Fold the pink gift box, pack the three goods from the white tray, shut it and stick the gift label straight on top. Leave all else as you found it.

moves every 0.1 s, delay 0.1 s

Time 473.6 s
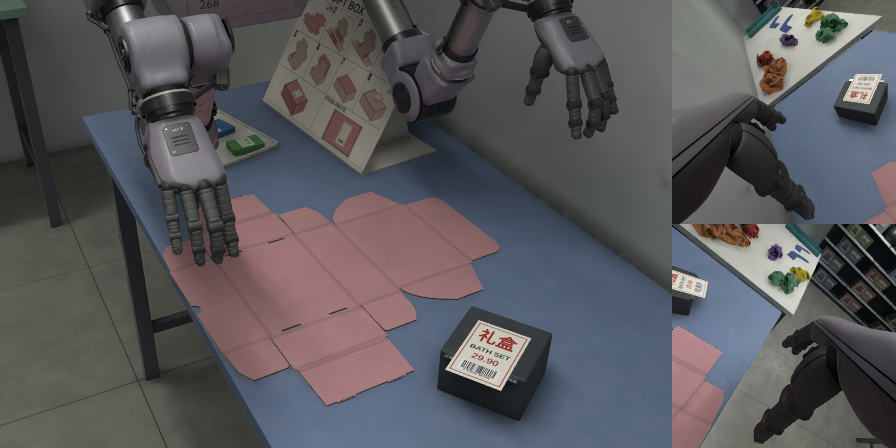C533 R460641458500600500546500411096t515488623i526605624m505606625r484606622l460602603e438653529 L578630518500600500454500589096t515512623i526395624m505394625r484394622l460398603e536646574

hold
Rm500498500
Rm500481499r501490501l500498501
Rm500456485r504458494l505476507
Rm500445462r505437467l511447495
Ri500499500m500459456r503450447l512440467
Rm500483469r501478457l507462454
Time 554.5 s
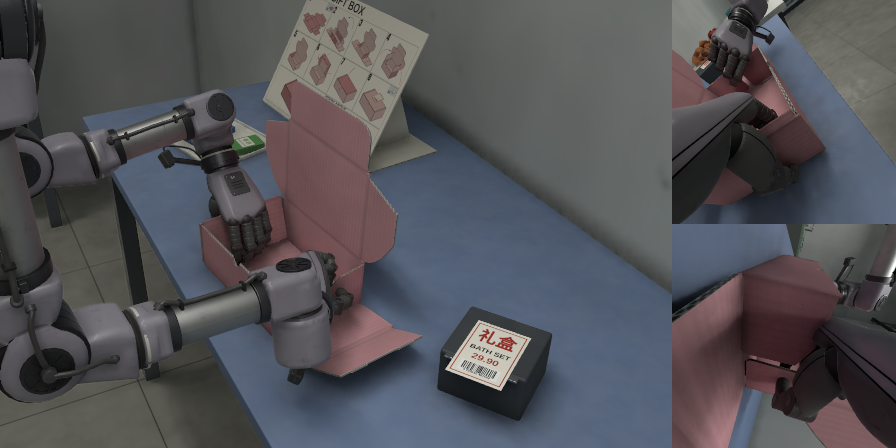C533 R500691494563542566434484573000t516535610i521547608m505546563r488543556l472540551e422645407 L455699529494600499442498581028t515474623i522431625m505431624r487431621l467428609e384642502

L498500500m500503501
L496501502496500497500m500504500r500499500l501505500
L495501503493500495500m500505500l501505500
L495501504492499494500t500498500i500501500m500501500r500501500l500502500
L496501503491499494500t501486497i499507498m500504498r500501500
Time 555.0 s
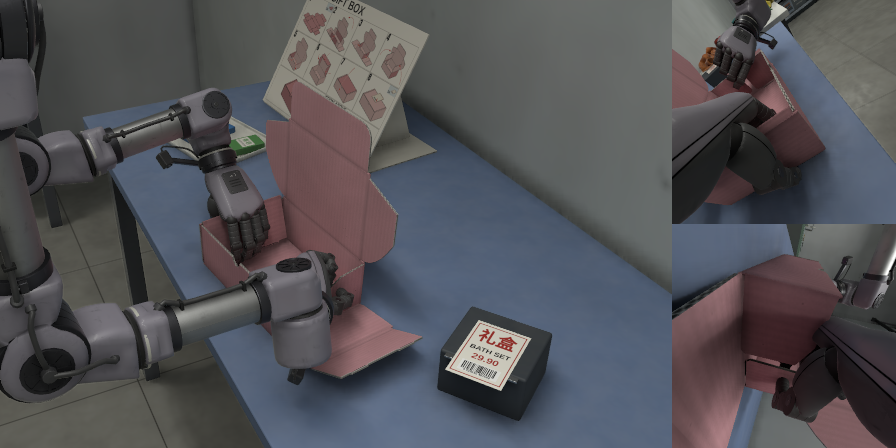C533 R500691494563542566434484573000t516535610i521547608m505546563r488543556l472540551e421645407 L454699529498600494442504581033t515479624i523428625m505433626r487431622l468435609e382643505

L495501504491500494500t502474493i499513497m500506497r500503499
L495501504491500494500t503470489i499515496m500508497r500504499l500502500
L496500503491500494500t502476491m500508497l500503500
L496500502491500494500t502476491i499512497m500510497l500504499
L497499503490499494500r500502500l500504499
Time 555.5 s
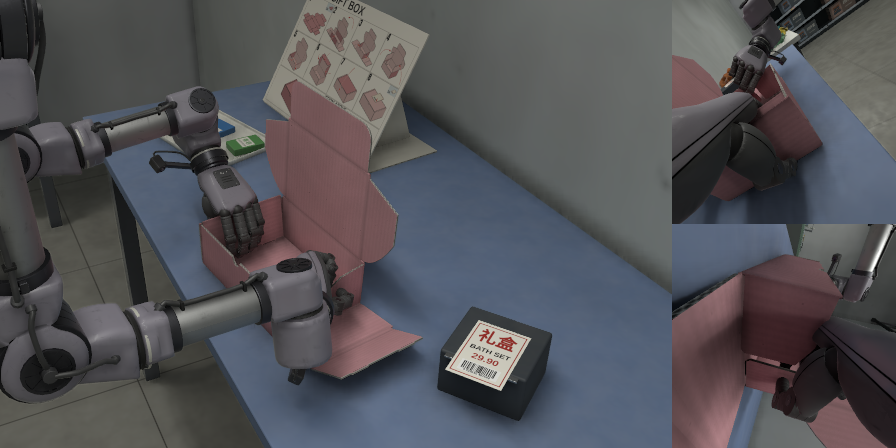C533 R500691494563542566434484573000t516535610i521547608m505546563r488543556l472540551e422645407 L453700530509597478444523580015t516467623i522437624m505437624r488436621l468435609e376644514

L498499504490498493500t503474490m500507498l500503500
Lt503473489r500502500l499501500
Li499509497m500505498r500502500l499500500
Ll500503500
Lr500502500l500503500
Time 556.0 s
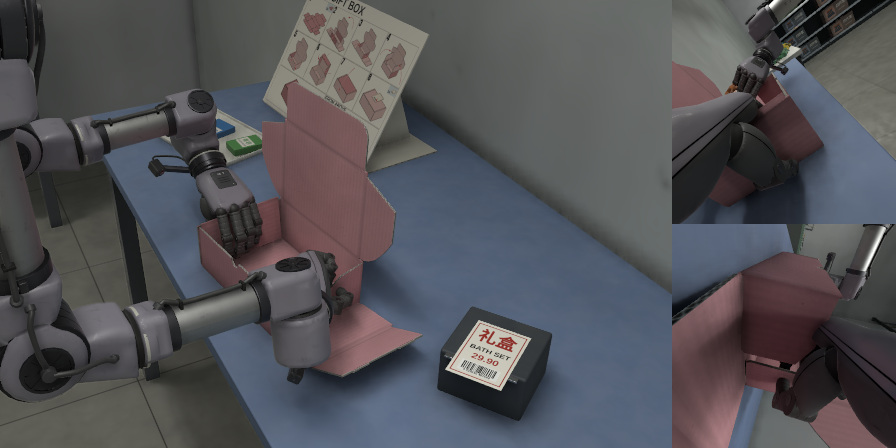C533 R500691494563542565434485574000t516535610i521548608m505546563r488543556l472540551e421645408 L453700530512595471447531579015t516469623i522439624m505439625r488438621l468435609e375643518

L499498503496496497500t501480493i500506497m500504498l500502500
L500498502501495501500t500494498i500502499m500501499r500500499l500501500
L500497500507495504500t500501500i500499500m500499500r500499500l500499500
L500498497510496506500r500499500
L500500496511497508500t500501500i500499500m500499500r500499500l500498500
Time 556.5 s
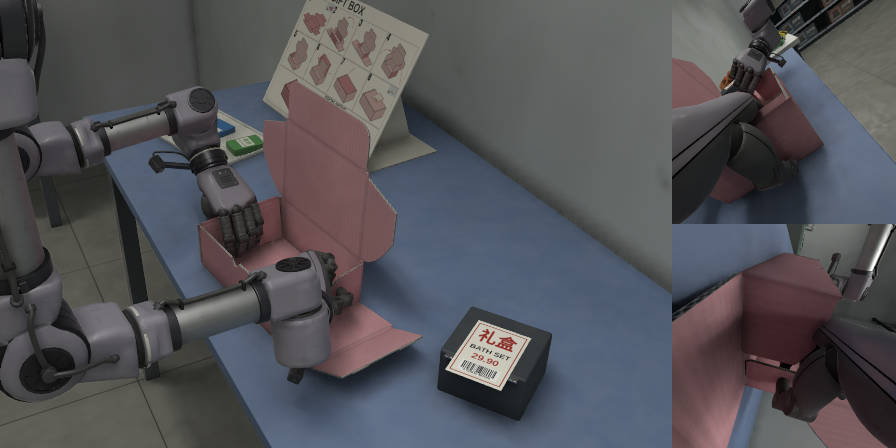C533 R500691494563542566434485573000t516535610i521548608m505546563r488543556l472540551e422645408 L453699530508598481444520580018t516470623i522437624m505437625r488438621l468435609e376644514

L500500495512497509500t500501500r500499500l500498500
L500500495512498509500t500502500i500498500m500499500r500497500l500498500
L499500497507499506500m500499500l500499500
L499500498502500502500i500499500
Ll500501500
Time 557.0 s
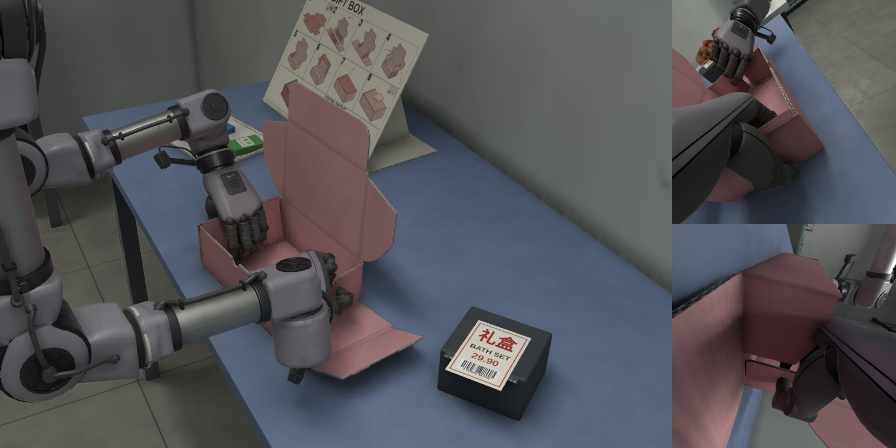C533 R500691495563542566434485573000t516535610i521548608m505546563r488543556l472540551e421645407 L453699529495600498440498580023t516473624i522435624m505435625r488434621l468432609e382643502

Lt500499500r500501500
Lm500501499
Lt500500501i500498501m500500499r500499501
Lt499498501i500501501r500502501l501503500
L497501500t499502501i500503501m500499501r500504500l501504500
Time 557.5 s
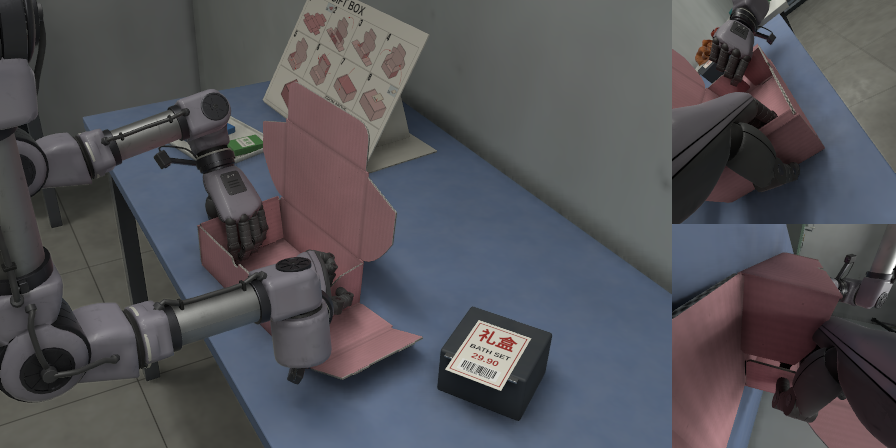C533 R500691495563542566434484573000t516535610i521548608m505546563r488543556l472540551e422645407 L453699529495600498440499580024t515473624i522433625m505434625r488434621l468433609e382643502

L497501501497500498500i500505500r500502500l501504500
L496501501493500495500t500498500i500501500l501503500
L495501503491500494500t501484496i500506498m500503499r500502499
L495501503490500493500t503473491i499512496m500506498r500504499
L496501503489500492500t504469487i499517494m500508497r500505498l500502500
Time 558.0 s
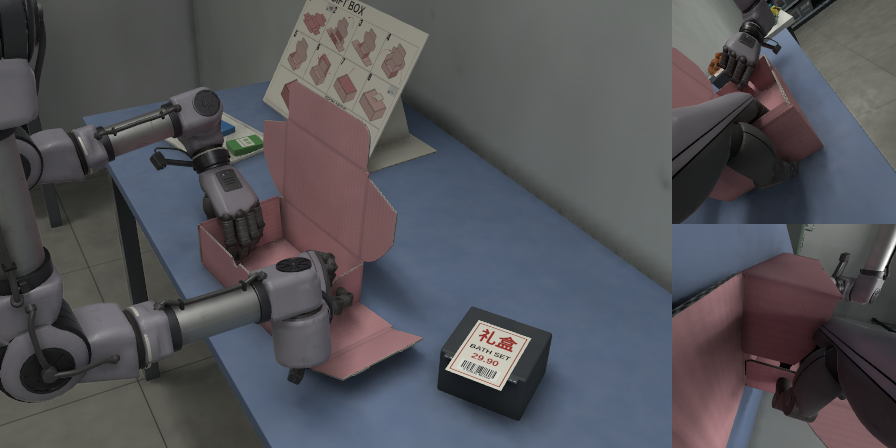C533 R500691494563542566434484573000t516535610i521548608m505546563r488543556l472540551e422645407 L453699530502599488441511580017t515468624i522437625m505435625r488436622l469438609e379644507

L497501501489500492500t503473488l500503499
L498500501489499493500t503474489i499516494m500506498r500504499l500504499
L498499502488499492500i499514494m500504498l500503499
L498498503490498492500t504471488i499513495m500502499r500502500l500502500
Rt503521487 Lt504470487i499512495l499500500
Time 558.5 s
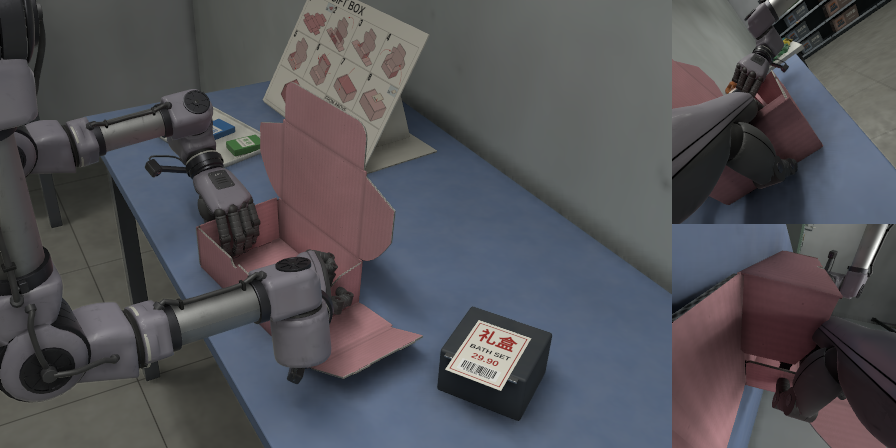C533 R500691495563542566434484573000t516535610i521548608m505546563r488543556l472540551e422645408 L452700530513595472446530578012t515468624i522441624m505440623r488440621l469437609e373644516

L499498503l500500501
Ll500503500
Ll500503500
L499497502495496500500t502476491i499509497m500499500l501502500
L499497501495497507500t502480493i500507497r500500501
L498497501495498511500t502483495i500505498m500498501
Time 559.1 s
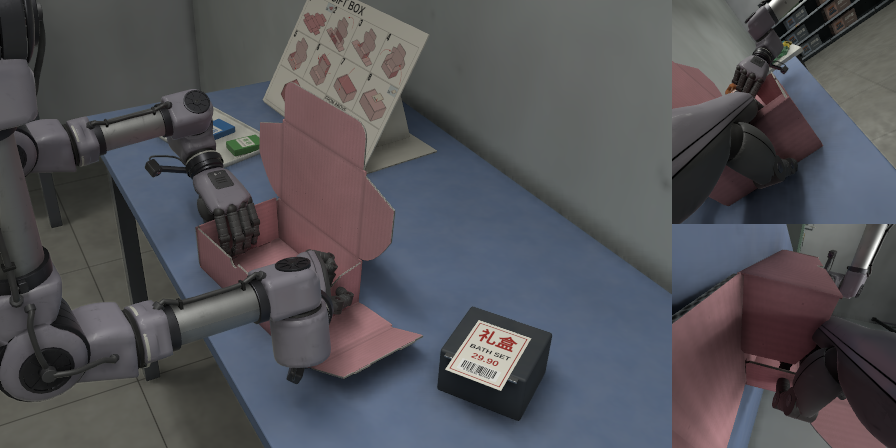C533 R500691495563542565434484574000t516535610i521548608m505546563r488543556l472540551e421645408 L452700530511595472446529579012t515467624i522441625m505440624r488440621l468435609e374644517

L498498500495499514500t503486496i500504498m500500501
L497499498495500515500t503489497i500504499r500502499
L497500497496501516500t503491497m500500499l501503499
L497501497497501513500t503491497i500507498m500502499l501504499
Lt502493498
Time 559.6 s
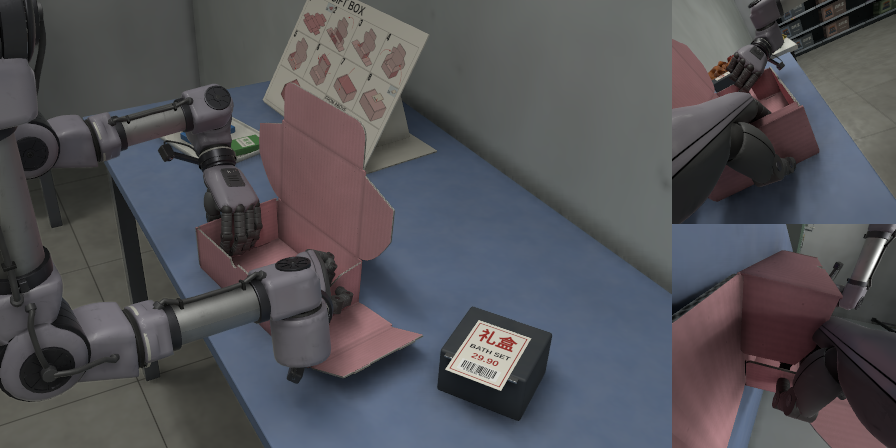C533 R500691495563542566434484573000t516535610i521548608m505546563r488543556l472540551e421645408 L450698530488594469441518579011t514464623i522439625m505438625r488440622l469437609e383642517

L499503497498500505500t502494499i500505499r500501500l500501500
hold
Lt502495499m500500501
R496511497 L499505497t502494499
R494511498 L499508497
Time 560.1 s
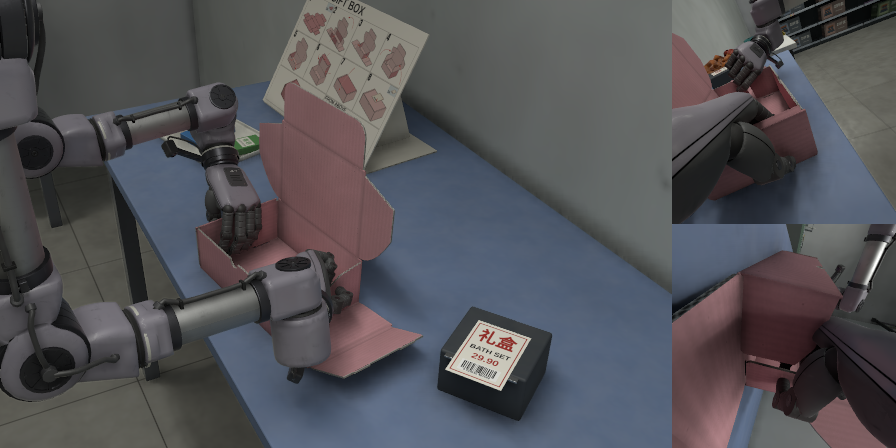C533 R500691495563542566434484573000t516535610i521548608m505546563r488543556l472540551e422645407 L450698530485594470441516579008t514464623i522441625m505440624r488441621l469439609e384642517

R492511499 L499511497m500501500
R491511500 L498513496t501492498i500504499l500498501
R493509502502499497500 L498515496
R497506502500497500500 L498517496l500499500
R499503502499495502500 L497517496l500501500
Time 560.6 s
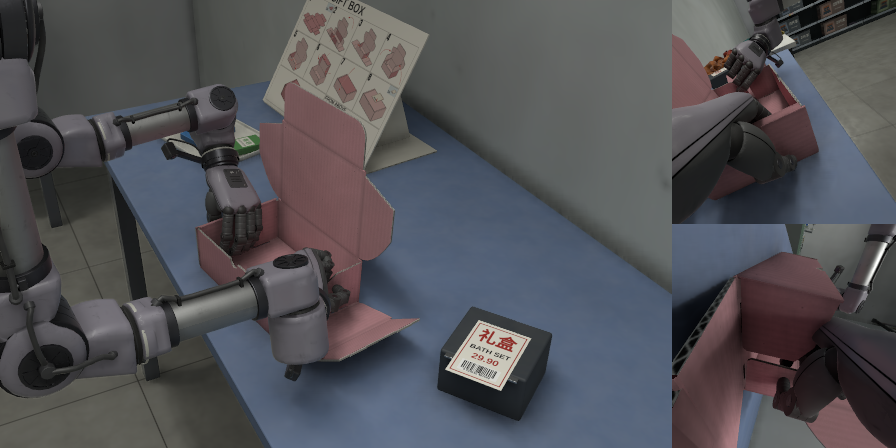C533 R499692496562543566433484573000t515535609i521548609m505546563r488543556l472540551e421645409 L450699530487595471442516580006t516463624i521443625m505441625r488441621l469438609e384642517

R501500502498495503500
R502499502498496502500 L497516495
Ll500501500
R500501501
Ll500501500
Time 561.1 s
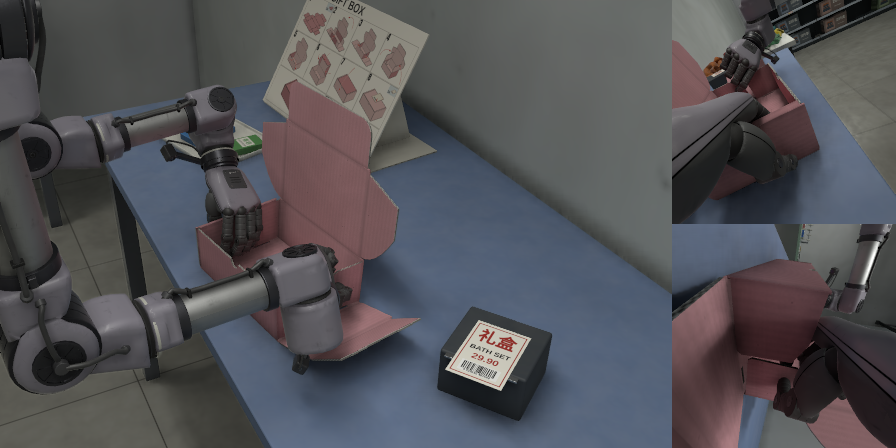C533 R499691497556548568430483569000t515535609i521548609m505546563r488543556l472540551e424645410 L451699530489595472442516580006t517463624i521443625m505441625r488441621l469439609e383642516

hold
Ll500501500
L496517495
Ll500501500
hold
L496517495494500509500l500501500
hold
Ll500501500
Lt500486495i499507498m500502499r500501500l500501500
Lt500480492i499510496m500504498r500502499l500502500
L496518495
hold
Ll500502500
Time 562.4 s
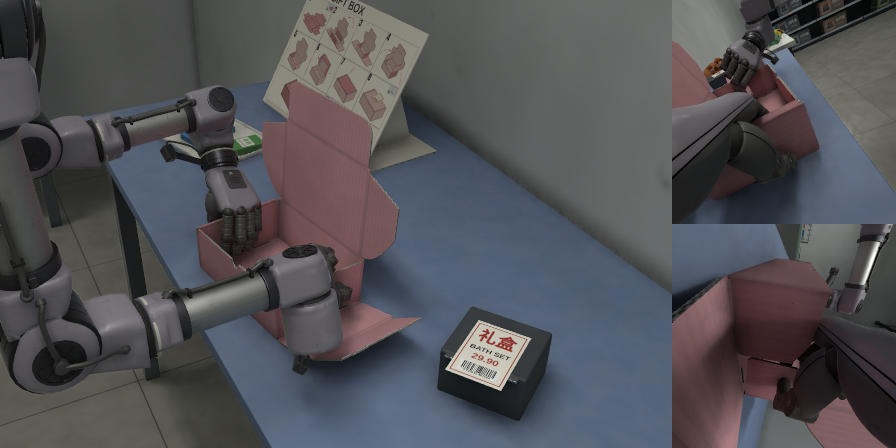C533 R499691497556548568430483569000t515535609i521548609m505546563r488543556l472540551e424645410 L451700530489596473442516580004t517462623i521443625m505443624r488443621l470443609e383642516

hold
Rt504521488 L496517495
R500501500497499503500t501510495i499492494 L497515496t501474488i499514494m500504498r500501500l500502499
R500501500494499508500t500499500i500499500 L497512496t502473487
R501501501492498510500i500501500 L498509497t502472486r500502500
R501500500491498511500i500501500 L499507498i499515494
R502496500491499512500t501500500i500501500 L499506498l500501500
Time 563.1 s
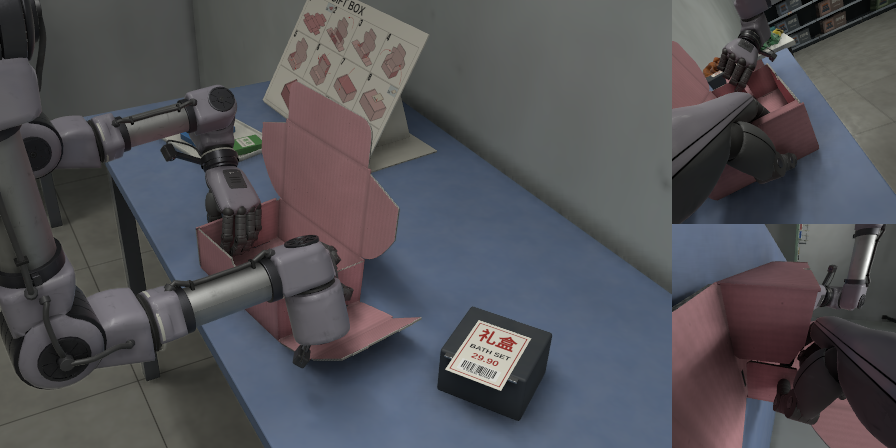C533 R499692497550557565431482570000t514533609i521549610m505546563r488543556l472540551e425645413 L451699530488595472442516580004t517461623i521443625m505443624r488443621l470443609e384642517

R501491499491500512500t500499500i500501500 L499506499r500503499
R501487498490500512500t500495499i500506500m500500501r500499501l500500501
R501486498490500512500t500491500i501512500m500499505r500498505l500499504
R501485499490500513500t500490500i501514500m500498507r500497506l501498505
R500486499490500513500t501491500i501513500m500498508r500498507l501498506
